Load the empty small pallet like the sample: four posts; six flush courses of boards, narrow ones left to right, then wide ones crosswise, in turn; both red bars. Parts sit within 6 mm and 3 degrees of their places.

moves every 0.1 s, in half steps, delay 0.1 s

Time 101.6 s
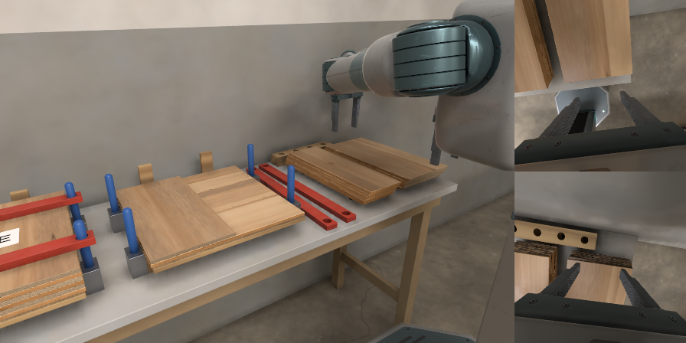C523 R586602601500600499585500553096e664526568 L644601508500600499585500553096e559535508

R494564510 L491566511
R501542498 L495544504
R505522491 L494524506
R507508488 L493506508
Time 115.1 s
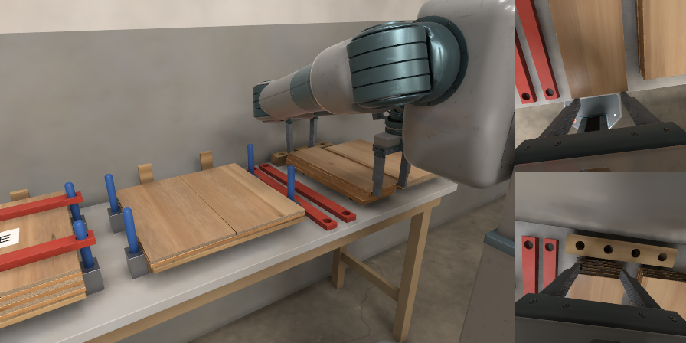C523 R542610573500600502586499551096e622530547 L596611483501600499586500551097e511543479

hold
hold
R508502475493498496500
hold
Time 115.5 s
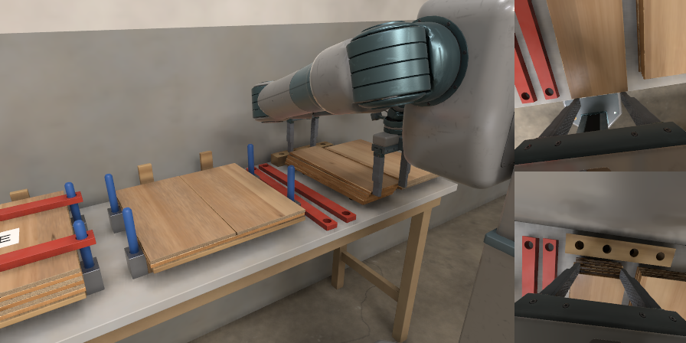C523 R542610573499600504586499551096e624530548 L596611482502600497586500551097e511543479

hold
R508488475 L485484521
R508470475 L485464521
R510436476 L485428521
R510408476 L483400520
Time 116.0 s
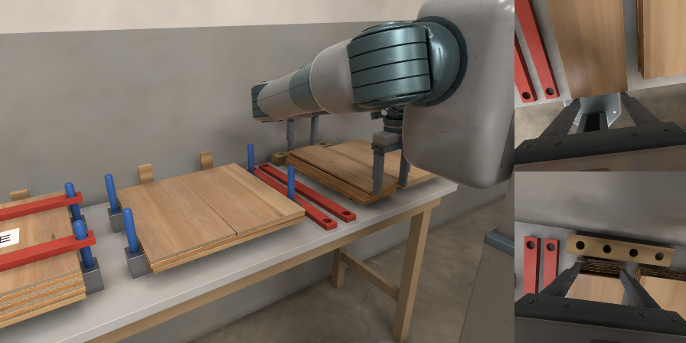C523 R542607573498600504586499551096e624527548 L596608483502600496586500551097e511540480

R508386475491500495500 L476380516
R505380475491502495500 L462374510509502505500e468406507
R502398478491510495500 L431390499509510505500
R496422479491518495500 L400416487510518503500
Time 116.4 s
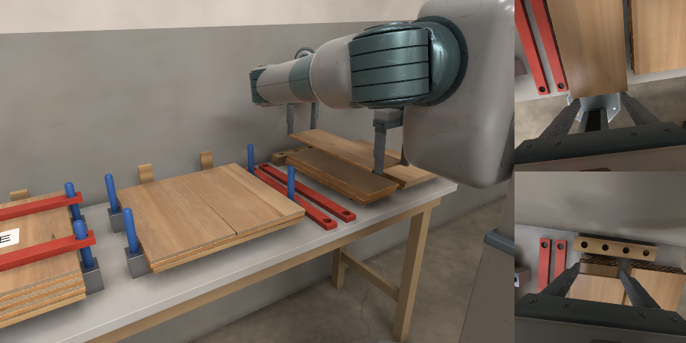C523 R541588574499600504587499550096e624517549 L594588482502600496587500550097e508527481

R493456477490524497500 L375452479510524503500
R489480475490528497500 L362476478510526503500
R490496471490528497500 L357490478508528502500
R489500468490528497500 L357492482510528503500
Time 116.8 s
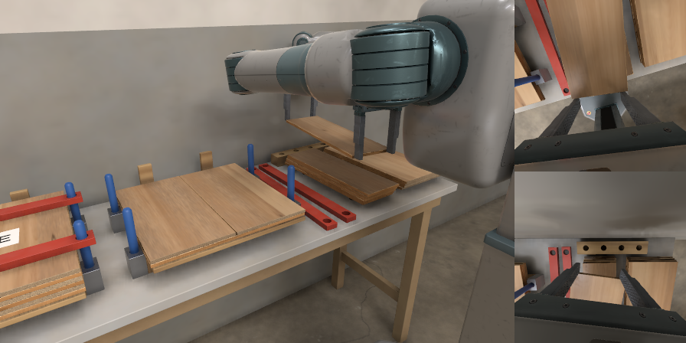C523 R539580575499600504594499534096e622513549 L575581475502600496594500534097e487523470

R488500462490528497500 L358494485510528503500
R485500459489528498500 L359494486510526503500
R483502455489528498500 L362494490511526502500
R480502451489526498500 L362494493511526502500
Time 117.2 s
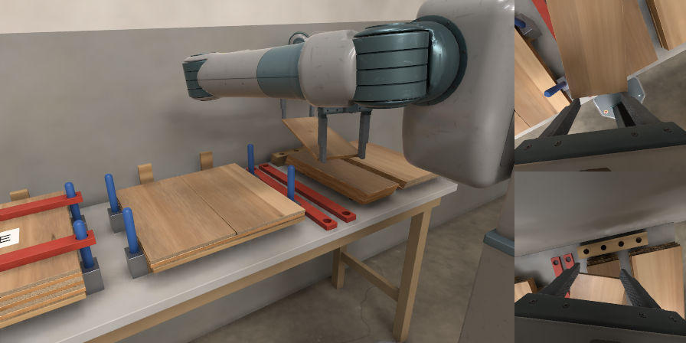C523 R537580574500600504599499513096e619514548 L551581468501600495599499513097e467522449

R477500449491526499500 L362494497511526502500e409484353
R476500446491526499500 L361494499511526502500
R474500442490526501500 L363492503511526502500
R471498439490526501500 L365492504511526502500
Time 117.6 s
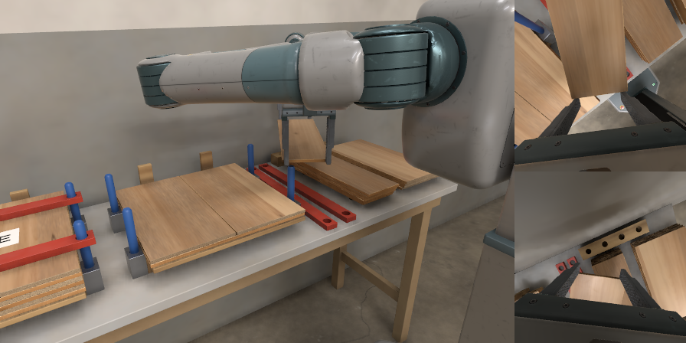C523 R534580570501600504600499494096e615514546 L527581464501600495600499494097e452520423

R468498437492526502500 L364492505511526502500
R464498435492526502500 L365494508510526499500
R464498432491526504500 L366494511510526499500e478490380
R460498430491526504500 L367494512510526499500e487486397
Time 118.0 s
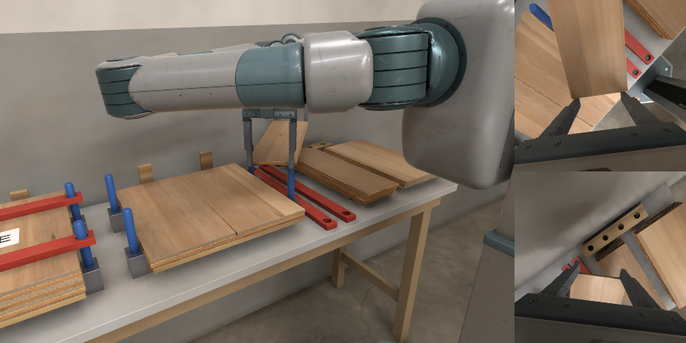C523 R530580564502600504597499475096e612514545 L503581462500600495597498475097e446519400

R458498426491526504500 L369492513512526500500
R454498424492526505500 L371492514511526502500
R449498421492526505500 L371492517509526501500
R448498420492526505500 L372494519509526501500
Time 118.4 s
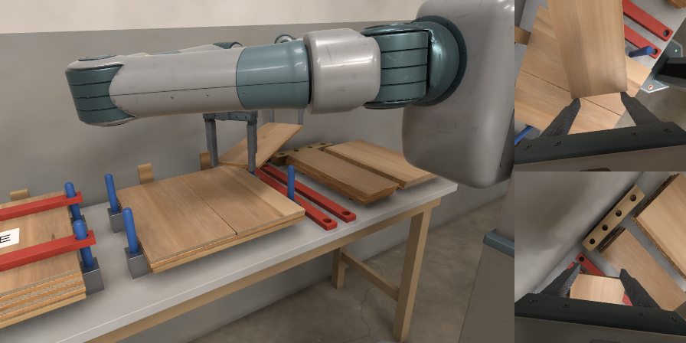C523 R524581556502600503590499457096e607514543 L479581460500600496590498457097e444517384

R443498420492526505500 L374494520508526498500
R439496415492526505500 L374492520508526498500
R436494413492526505500 L376492521508526498500
R432494411492526505500 L377492522508526498500
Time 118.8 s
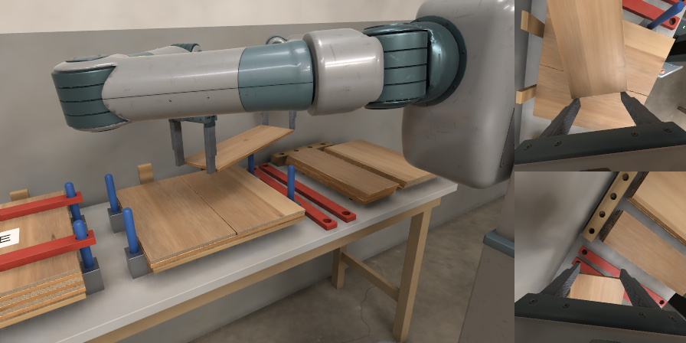C523 R516581547503600503581499441096e599515538 L454581461500600496581498442097e445517379

R429494411494526506500 L379494523508526498500e499496509
R426496409493526508500 L381494524508526498500e498492522
R421494409493526508500 L380494526508526498500
R418494407493528508500 L382494525508526498500
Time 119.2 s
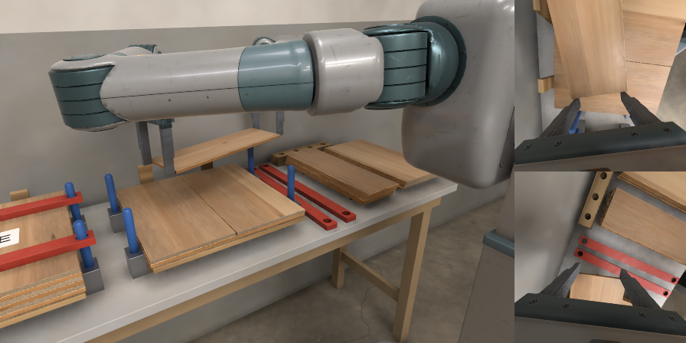C523 R506581536503600502569499428096e588515531 L430582462499600497570498428097e444516380

R417494409496526507500 L389494527505526499500
R418494414496526507500 L401494525505526499500
R431494429495522509500 L426494523505520499500
R445492444495516509500 L454494522507516497500
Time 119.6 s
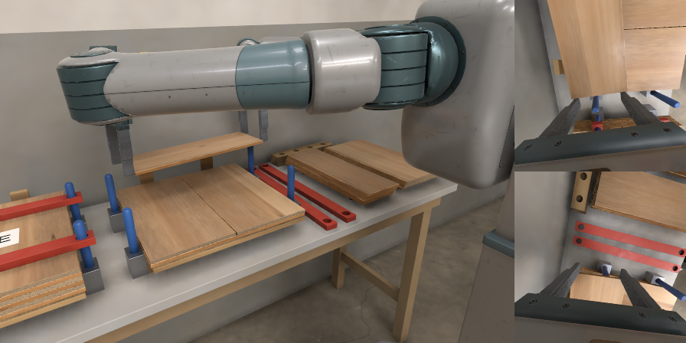C523 R495582524504600502557499418096e577515521 L408582463498600497557499418097e444515388

R463492460495510509500 L485494521505510496500
hold
R483492478495504509500 L519494518505504496500
hold
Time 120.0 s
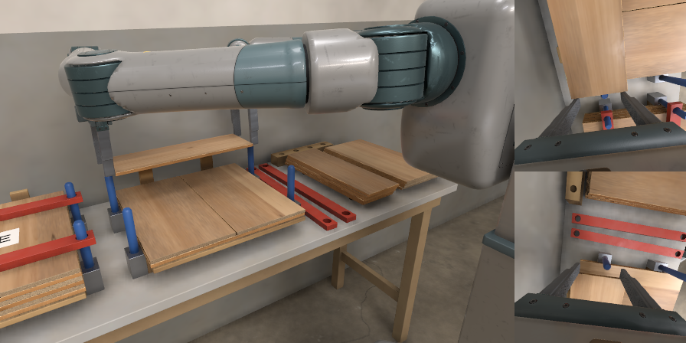C523 R491582520504600501553499415096e574515518 L401582464498600497553499415097e445515391

hold
hold
hold
R489504484496504507500 L523504523506504494500
R491518488496506507500 L524518530
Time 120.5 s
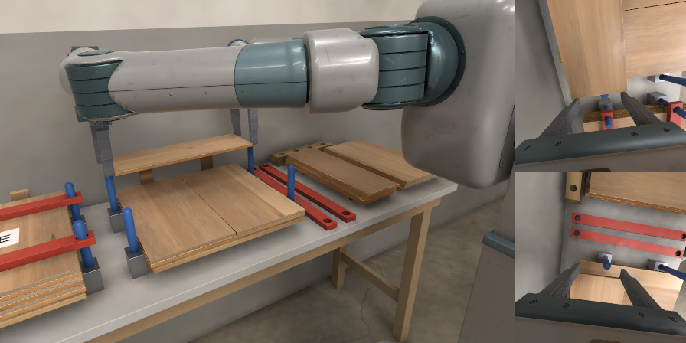C523 R491582520503600501553499415096e574515518 L401582464498600497553499415097e445515390

R493544489 L523546528
R491568488 L520570521503504495500
R490586485 L518586513
R492588486 L515590509
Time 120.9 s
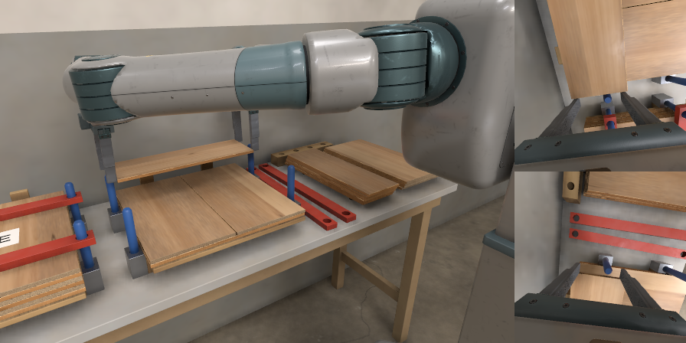C523 R491591521503600501552499414096e575521518 L401591465498600498552499415097e445520393

R491572488496502507500 L515574509505502496500
R492550490 L515552509
R490528494 L512530514
R488516497 L511516516
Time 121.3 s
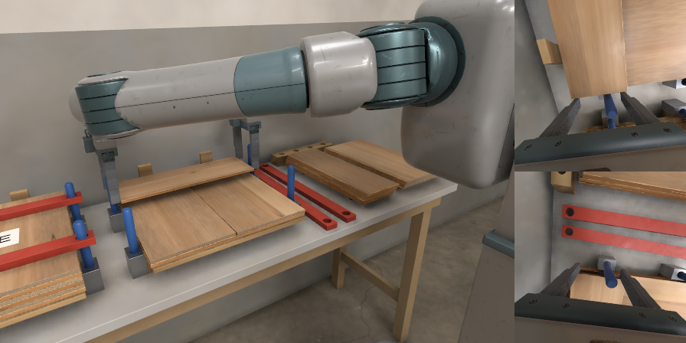C523 R491604521502600500552499414096e575528517 L401604465498600498552499415096e445525393

R488508497 L510508518
R490504494 L512506514
L513502513
hold
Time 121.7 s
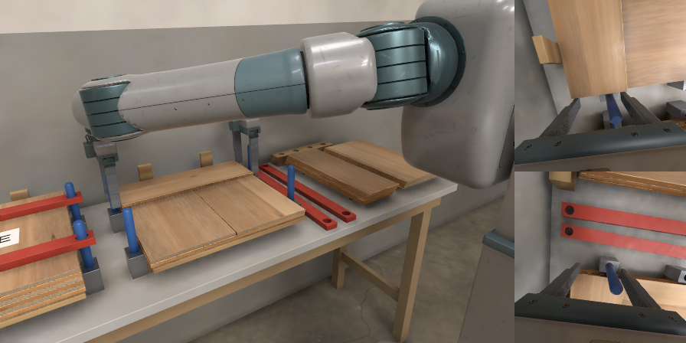C523 R490606522502600500552499414096e574529516 L400606466498600499552500414096e446526395

R493494491
hold
hold
R504494498 L503494502
R512488503 L495488497
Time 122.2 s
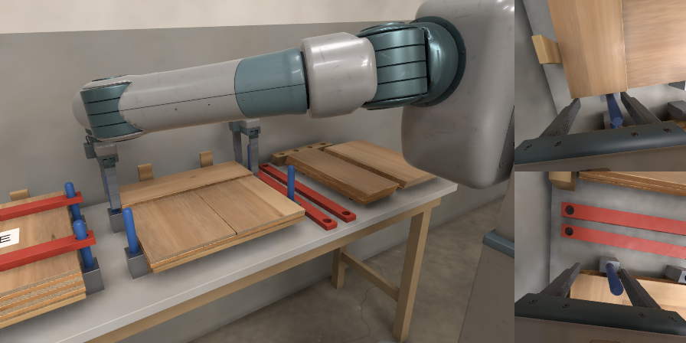C523 R491606522502600500551499414096e575529516 L400606467498600499552500414096e446526395

R516464505 L492466493
R515436506 L495436492501500498500
R508402502 L499404497
R509386501 L507384500
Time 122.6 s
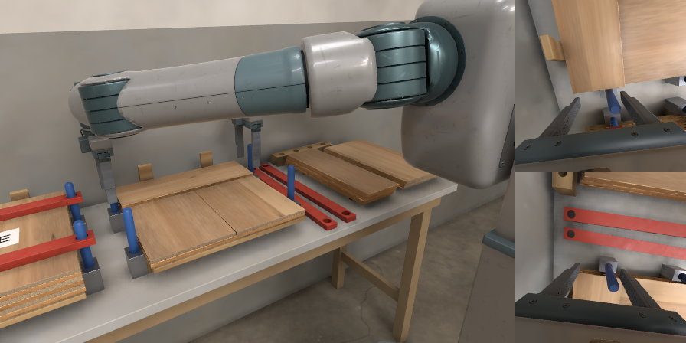C523 R492597523500600499551499414096e578524521 L398598466500600500551500414096e445522394

R523390516500496500500 L530388504500496500500
R545412534500492500500 L559410507500492500500
R567446556500486500500 L593446511500486500500
R581474571498482499500 L617474514500482500500e497488473
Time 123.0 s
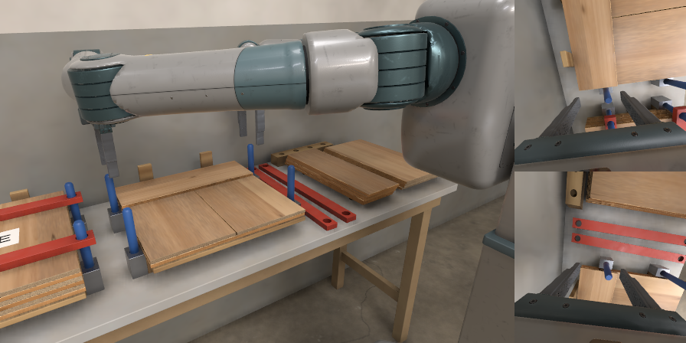C523 R498581527500600500555500416096e584515527 L406581467499600500555500416096e445516390

R586492579498480499500 L632492513498480499500e499496478
R584498578498478499500 L637498509499478497500
R578500577500476500500 L639500506499476497500
R574500575500474500500 L639500501501474498500
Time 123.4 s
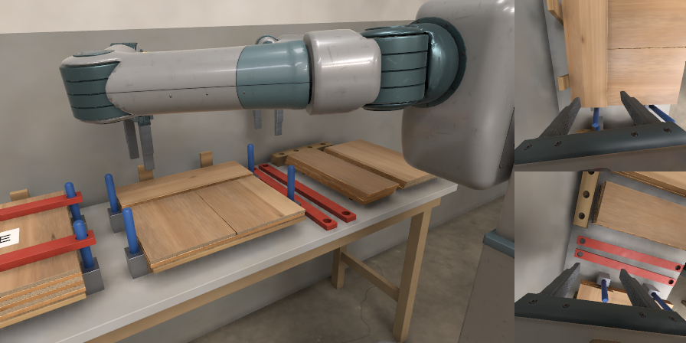C523 R512581541500600499565499424096e598515538 L429581469499600499565500424096e444516385

R566500572500474500500 L640500499501472498500
R563500570501472498500 L639500497501472498500
R556500566501472498500 L639500497499472497500
R553498564500472500500 L640500495499470497500
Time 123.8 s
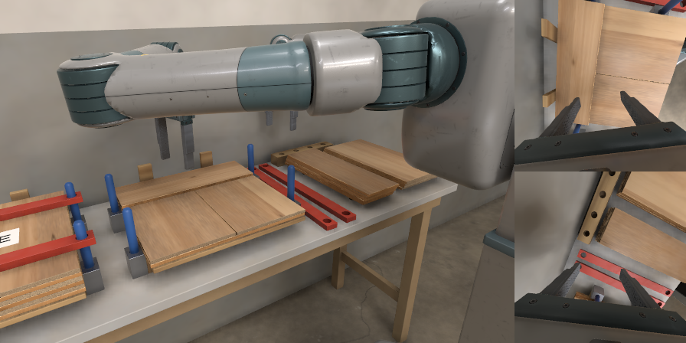C523 R523581554500600499577499436096e607515543 L453581469499600500577501436096e444517384

R546498560500472500500 L640500495499470497500e500502531
R542498558500470500500 L640500495499470497500
R537498555500470500500 L640500495499470497500
R535500551500470500500 L639502494499470497500
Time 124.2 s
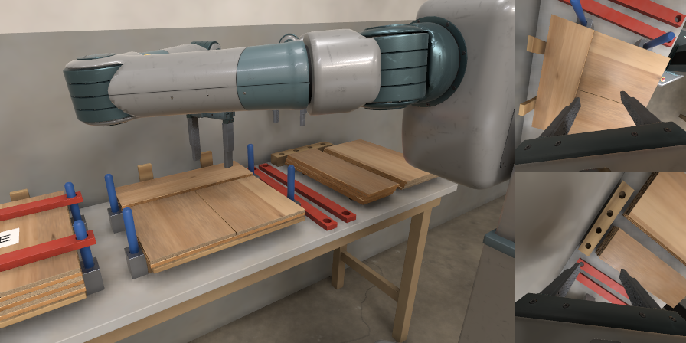C523 R530581564501600499587499451096e613514546 L477581468499600500587501451096e445517390

R531500546500470500500 L638500496499468497500
R527500544502468501500 L638500498501468498500
R523498539502468501500 L640498499501468498500
R521498536502468501500 L640500499500468500500e523508609
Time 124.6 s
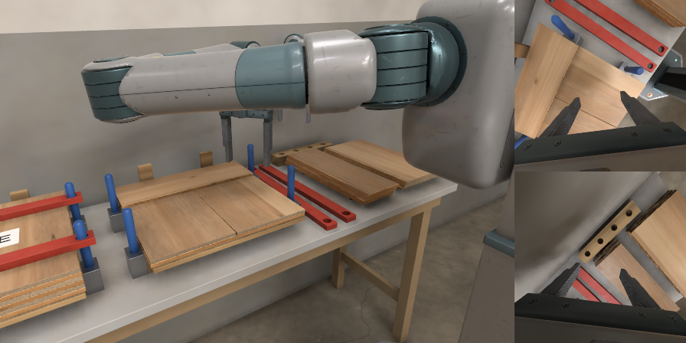C523 R535581573500600499595499469096e616514547 L500581468500600500595500469096e446520403

R517498531500468500500 L639498501498468499500e528508617
R514498527500468500500 L638498503498468499500e536510624
R512500523500468500500 L637500505499466497500e549512629
R510498518500468500500 L636500506501466498500
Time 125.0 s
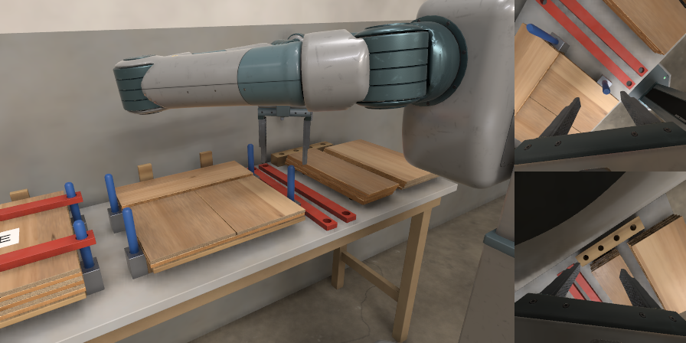C523 R537581578501600499599499488096e616514547 L524581468500600500599500488096e453521425

R510498515500466500500 L637500509501466498500
R507498511502466501500 L637498512500466500500
R506498506502466501500 L638498515498466499500
R503498502502466501500 L637498516498466499500
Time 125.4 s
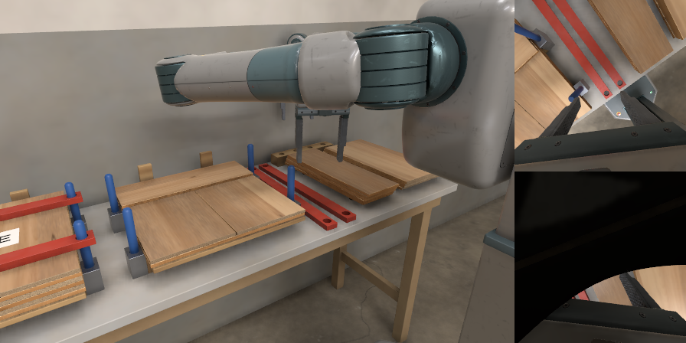C523 R538581580500600500600500509096e616514547 L548581471500600500600500509096e467523450

R504498498500466500500 L635500520501464498500e608504616
R503498495501466498500 L634500521501464498500e616504606
R502502489500466500500 L632502525501464498500
R502508485500464500500 L631508527501464498500
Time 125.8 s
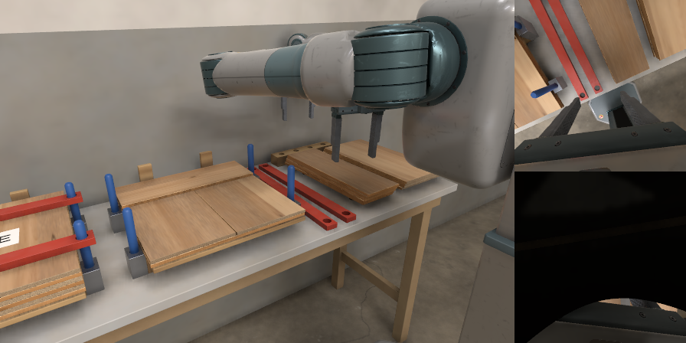C523 R538582580501600500596499529096e617514547 L571582475500600500595500530096e488523470

R504526481500466500500 L624526530501466498500
R502544480500468500500 L615546529501468498500
R503570483500474500500 L591570526500474500500
R502584485500482500500 L565584520501482498500
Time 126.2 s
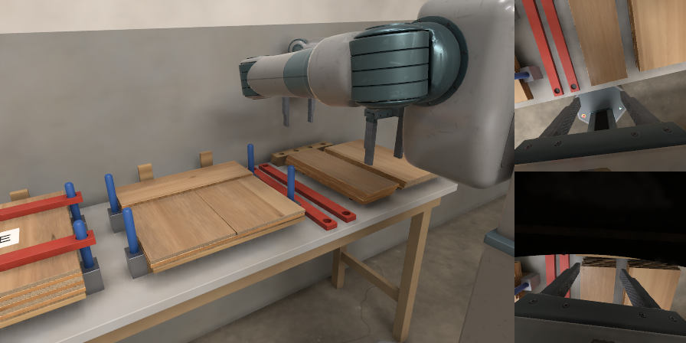C523 R539589577501600500588499548096e618518547 L592589480500600499588501548096e508530481

R502580489500490500500 L536578510501490498500
R500558493 L515560502
R499530495 L503534499
R500512496
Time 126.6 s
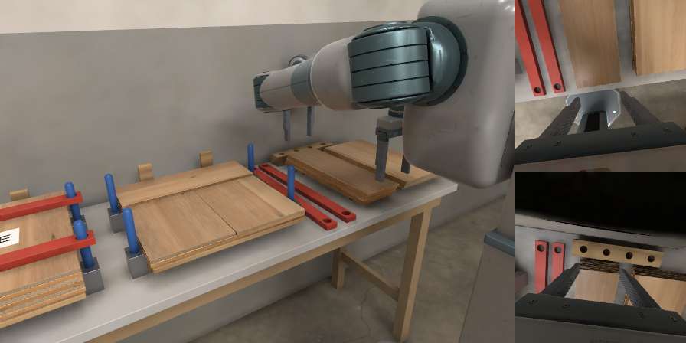C523 R539601576501600500586499552096e618524547 L597600482500600499585500552096e512538481

hold
hold
hold
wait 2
R499512497 L499514497
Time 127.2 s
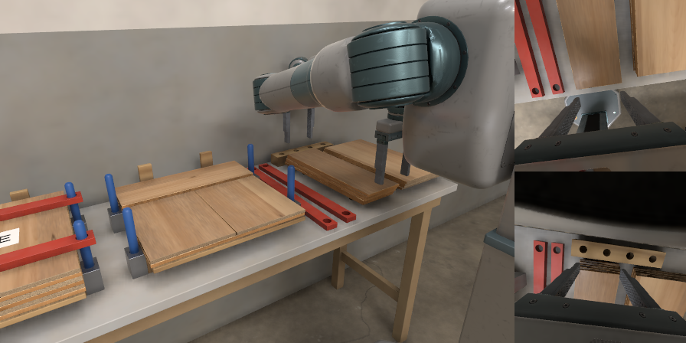C523 R539601576501600500586500551096e618524547 L597601482501600500586500552096e512538481

R499528497 L499532497
R499550495500498500500 L498552499
R499560495 L497560501502498501500
R500552493 L497552501
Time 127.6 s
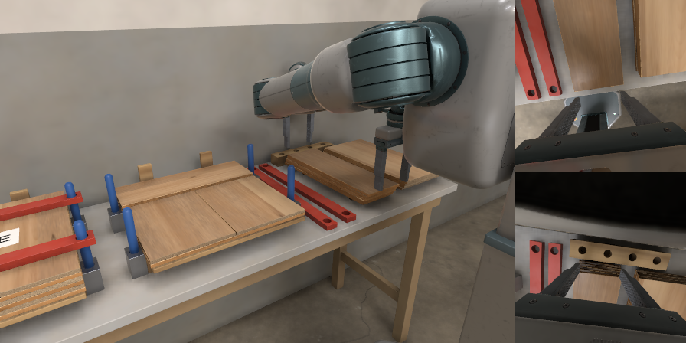C523 R539608576501600500585500552096e617529546 L596609482500600499585500552096e512543479

R503532490 L496532502
R504510489 L494514506
R507502484 L492504509
R511500478 L488500516
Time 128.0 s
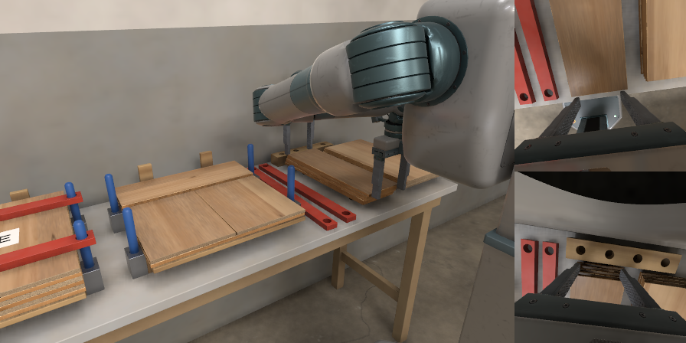C523 R539613575501600500585500552096e618531546 L595613483500600500585500553096e511545478

R515498474 L485498521
R513498478500500500500 L486498520
hold
L485498521
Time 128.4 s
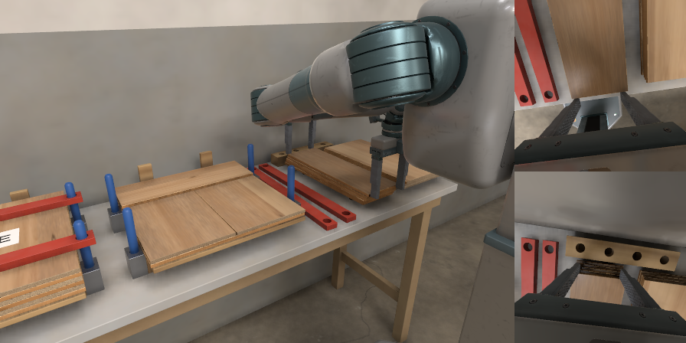C523 R540612574499600503586500552096e621531547 L595613484502600497585500552096e510545478

hold
hold
R510488476 L485482521
R510468476 L485462521
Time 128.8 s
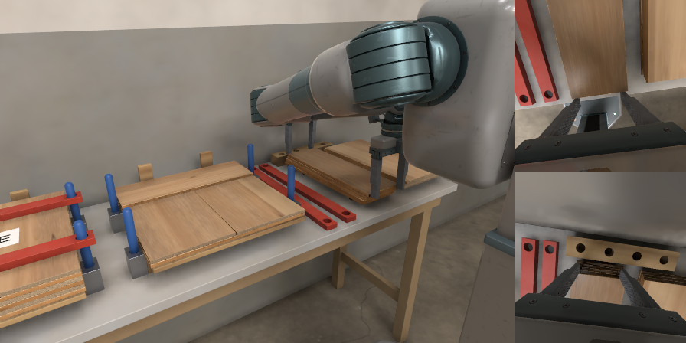C523 R540612574498600504585500552096e622530547 L595613483502600496585500552096e510545478

R510434476 L485428521e494444515
R511404474 L485400521e493424519
R508382475 L478376517
R505376475491502495500 L467370513509502505500
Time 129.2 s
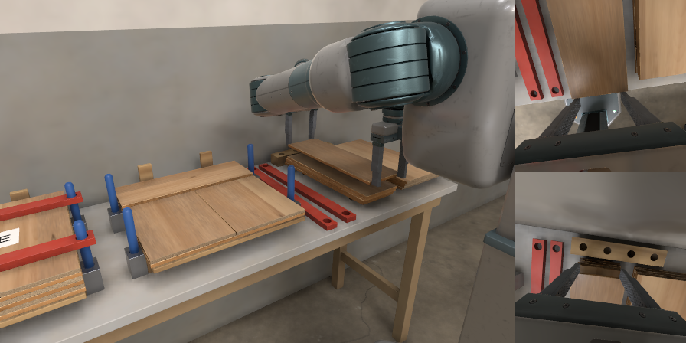C523 R540597574498600504586499552096e623522549 L595598484502600496586500552096e510536481

R501390479491508495500 L436382502509508505500
R497412482491516495500 L406406493510516503500
R492446482491522495500 L379440484510522503500
R490474478490526497500 L363468479510526503500
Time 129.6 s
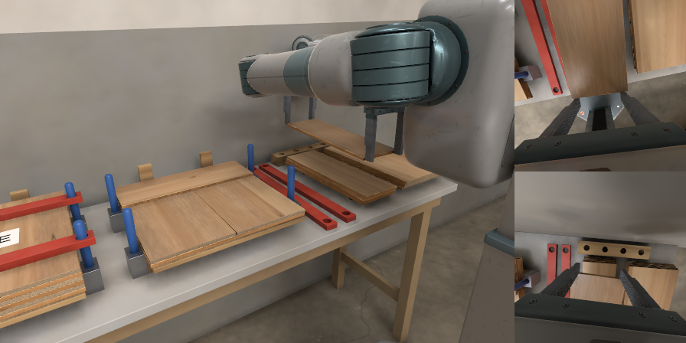C523 R539581575499600505591499543096e621513549 L584582479502600496591500543096e499524477

R489494472490528497500 L356486480510528503500
R490500471490530497500 L355492481510528503500
R489500463490528497500 L357494482510528503500
R488500458490528497500 L359494483510528503500
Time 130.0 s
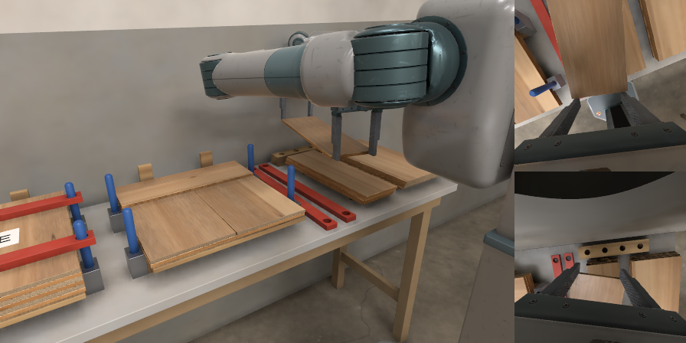C523 R536580576499600505597500523096e618513548 L560581472502600496597499523097e477523461

R486500452489528498500 L358494485510528503500
R485500447489528498500 L358494488511528502500
R483500443491528499500 L360494489511528502500e404484348
R481500438491528499500 L362492490511528502500
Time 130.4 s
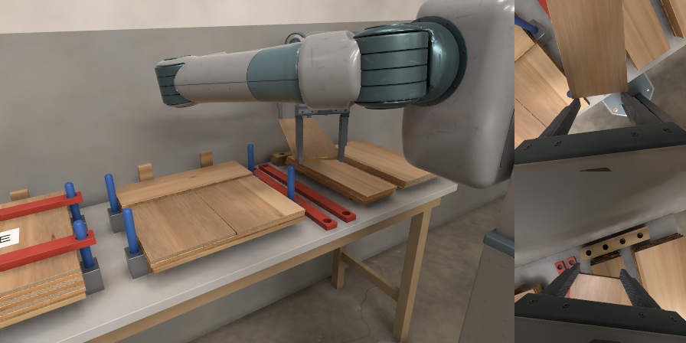C523 R534580572501600504600499502096e616513547 L536581466501600495600499502097e458522437

R478500431490528501500 L363492491511528502500
R478498427490528501500 L366492490511528502500
R475498420490528501500 L366494490511528502500
R474498415492528502500 L366494490510528499500
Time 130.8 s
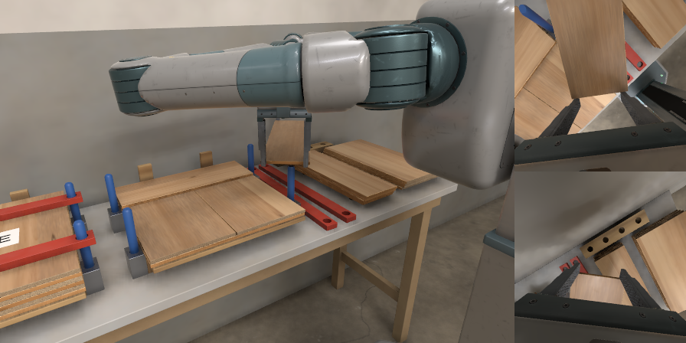C523 R532580565502600504598499482096e614513546 L512581461500600496598499482097e448520410

R473498409492528502500 L367494493510528499500e479486364
R470498405491528504500 L370492492510528499500e488484376
R467498399491528504500 L370492492511528502500e492484384
R466500393491530504500 L371492491509528501500
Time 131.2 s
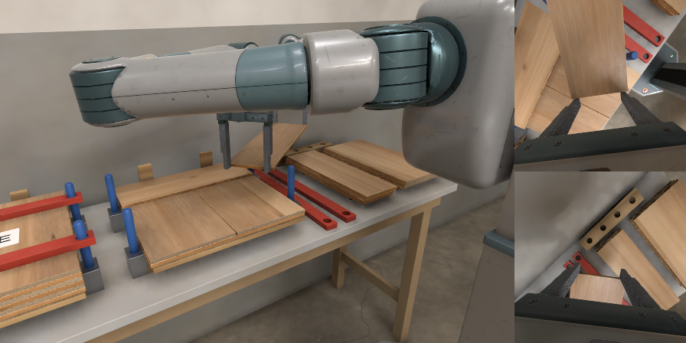C523 R528581554502600504593500462096e612514545 L488581456500600496593498462097e444518386

R463498387491530504500 L371492491510530499500
R459496380491530504500 L373492490510530499500
R455496373492530505500 L375494486510530499500
R453496367492530505500 L376494485510530499500
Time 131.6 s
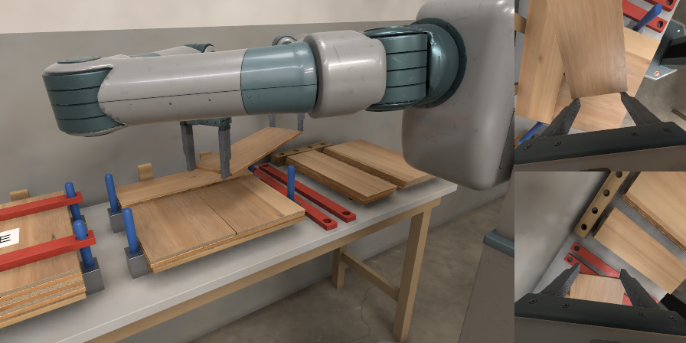C523 R523581539503600503583500444096e606514543 L464581451500600496583498444097e445517370

R449496358491532507500e441520467 L379494484508530498500
R447496354491532507500 L381494481508532498500
R444496348491532507500 L387494479505532499500
R441494349493530508500 L392496478505530499500
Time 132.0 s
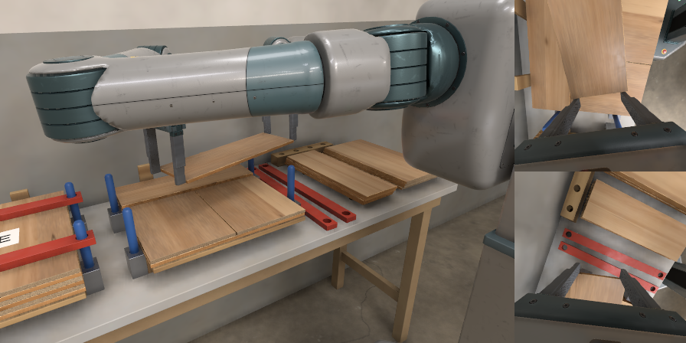C523 R517581518504600503569500428096e597516537 L440581445499600497569498428097e447515361

R441494353493530508500 L404494478507530497500
R443494361493526508500 L419494480507528497500
R452494385492522509500 L444494485507522497500
R461492414492516509500 L469496493505516496500
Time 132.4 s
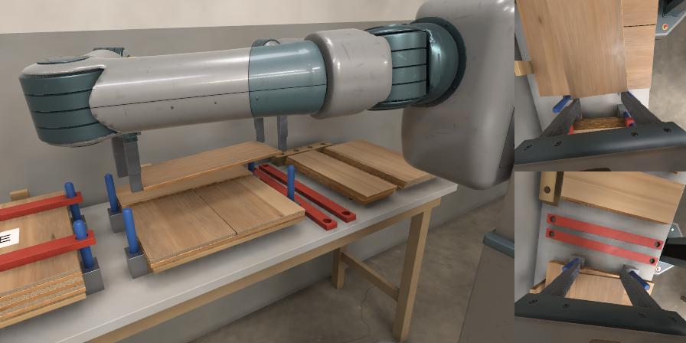C523 R509582498504600503556500417096e585517529 L421581438498600498556499417097e448515358

R473492444492510509500 L494496506505510496500
hold
R483494478
hold
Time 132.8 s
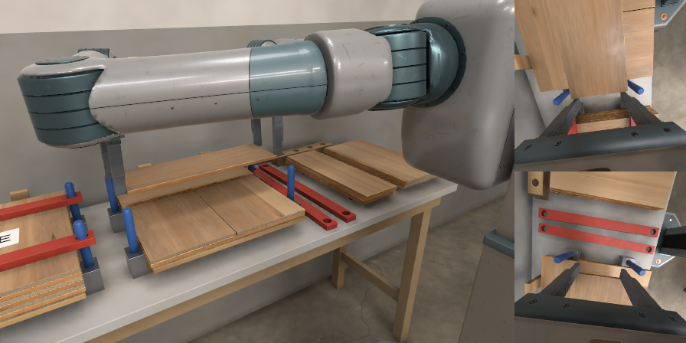C523 R508582493504600502553500415096e583517527 L418581437497600497553499415097e448515358

L523494516506502494500
hold
hold
hold
R487506483 L523508516
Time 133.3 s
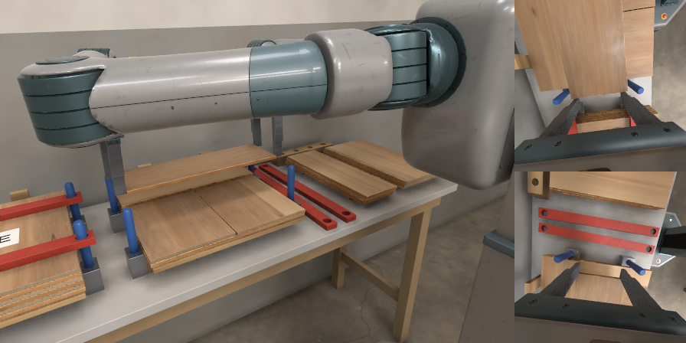C523 R508582493503600502553500415096e583517527 L418581436497600497553499415097e448515358

R487522483 L523524516e498502508
R489548484 L521552515e499506506
R490568485496502507500 L519572516
R492582486 L519584516
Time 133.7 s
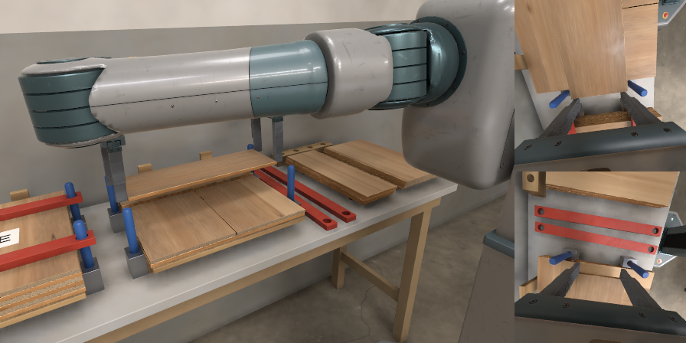C523 R508589493503600501553500415096e584522527 L418589437498600498553499415097e448516358

R494584487496504507500 L517586515
R494568487 L516570512505502496500
R494550490 L516552512
R491528495 L513530513
